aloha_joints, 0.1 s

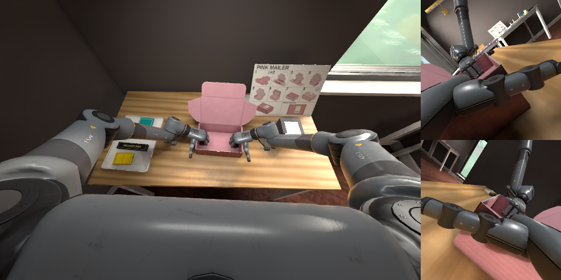R joints 49 42 -106 57 -2 47 44, 476 -117 802, -3 29 -96, -6 95 29, 13, tips 122 4 49, 23 33 95, 6 35 93, -12 32 90. L joints 56 35 -115 58 10 42 41, 484 55 803, -3 -30 -96, 7 95 -30, 10, tips 121 -7 54, 23 -33 95, 6 -34 94, -12 -32 90. Torso joints 805. Base. Head 3 61. Camera 110 3 1541, 48 2 -88, 4 -100 0
[0.970, 0.612, -2.003, 1.020, 0.179, 0.732, 0.712, 0.10, 0.121, -0.007, 0.054, 0.023, -0.033, 0.095, 0.006, -0.034, 0.094, -0.012, -0.032, 0.090, 0.856, 0.735, -1.845, 1.001, -0.031, 0.822, 0.765, 0.14, 0.122, 0.004, 0.049, 0.023, 0.033, 0.095, 0.006, 0.035, 0.093, -0.012, 0.032, 0.090, 0.805, 0.000, 0.000, 0.000, 0.044, 1.070]

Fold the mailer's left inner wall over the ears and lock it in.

[0.954, 0.566, -2.026, 0.941, 0.188, 0.773, 0.720, 0.10, 0.121, -0.007, 0.054, 0.023, -0.033, 0.095, 0.006, -0.035, 0.094, -0.012, -0.032, 0.090, 0.845, 0.724, -1.839, 0.983, -0.024, 0.829, 0.752, 0.13, 0.122, 0.004, 0.049, 0.023, 0.033, 0.095, 0.006, 0.036, 0.094, -0.012, 0.032, 0.091, 0.803, 0.000, 0.000, 0.000, 0.044, 1.070]
